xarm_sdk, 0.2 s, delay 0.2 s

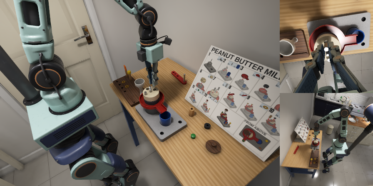R 382 -120 197, -1 0 -100, -1 -100 0, 11. Base. Camera 50 -575 640, 36 65 -67, 79 -59 -16
arm.set_servo_cartesian([381.5, -119.6, 197.5, -179.7, 0.4, -0.5])
arm.set_gripper_position(67)
base.move(0.0, 0.0, 0.0)

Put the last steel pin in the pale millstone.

arm.set_servo_cartesian([381.3, -120.6, 190.5, -179.9, 0.1, -0.8])
arm.set_gripper_position(45)
